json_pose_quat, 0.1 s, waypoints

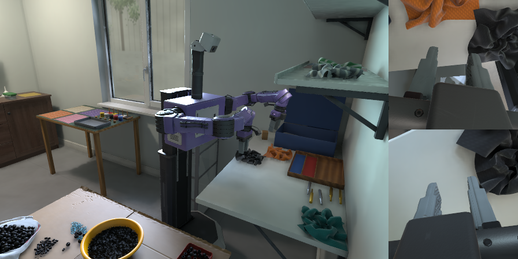R 277 157 96, 0 0 -100, -3 100 0, 37. L 338 400 183, -17 2 -98, -15 -99 0, 39. Base. Camera 887 -968 651, -62 71 -33, 75 67 2
{"right": {"position": [0.277, 0.157, 0.096], "rotation": [0.000, 0.014, -1.000, 0.002], "gripper": 0.037}, "left": {"position": [0.338, 0.400, 0.183], "rotation": [0.005, -0.993, 0.074, 0.087], "gripper": 0.039}, "base": [0.000, 0.000, 0.000]}

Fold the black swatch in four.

{"right": {"position": [0.249, 0.171, 0.057], "rotation": [0.000, 0.080, -0.997, -0.020]}, "left": {"position": [0.338, 0.399, 0.183]}, "base": [0.000, 0.000, -0.001]}
